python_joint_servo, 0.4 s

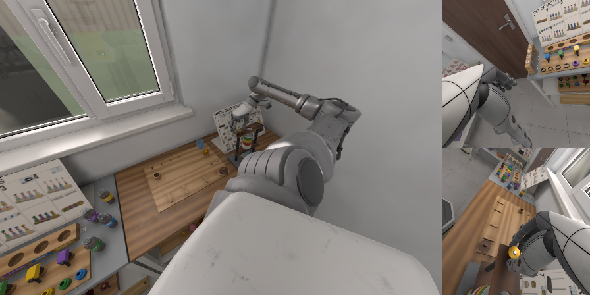R joints -47 70 47 94 115 -78 -67, 257 -712 277, -1 0 -100, 74 68 -1, 20, tips 15 31 134, 26 68 135, 7 68 135, -10 43 65. L joints -3 56 28 134 61 -96 22, 451 509 373, 0 0 -100, -100 0 0, 104, tips 9 10 133, 25 -112 135, 6 -113 135, -11 -113 131. Torso joints 811. Base. Head -66 44. Camera 85 -77 774, 29 -66 -70, -91 -40 0
right.servo_j([-0.816, 1.226, 0.821, 1.648, 2.001, -1.363, -1.176])
right.gripper.move(0.020)
right.move_thumb(0.015, 0.031, 0.134)
right.move_index(0.026, 0.068, 0.135)
right.move_middle(0.007, 0.068, 0.135)
right.move_ring(-0.010, 0.043, 0.065)
left.servo_j([-0.053, 0.973, 0.495, 2.342, 1.059, -1.678, 0.383])
left.gripper.move(0.104)
left.move_thumb(0.009, 0.010, 0.133)
left.move_index(0.025, -0.112, 0.135)
left.move_middle(0.006, -0.113, 0.135)
left.move_ring(-0.011, -0.113, 0.131)
torso.move(0.811)
base.move(0.000, 0.000, 0.000)
head.move(-1.155, 0.769)

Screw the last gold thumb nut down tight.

right.servo_j([-0.874, 0.986, 0.871, 2.009, 1.421, -1.060, -0.191])
right.gripper.move(0.005)
right.move_thumb(0.016, 0.044, 0.131)
right.move_index(0.025, 0.064, 0.134)
right.move_middle(0.006, 0.062, 0.133)
right.move_ring(-0.010, 0.044, 0.062)
left.servo_j([-0.051, 0.972, 0.491, 2.340, 1.056, -1.677, 0.383])
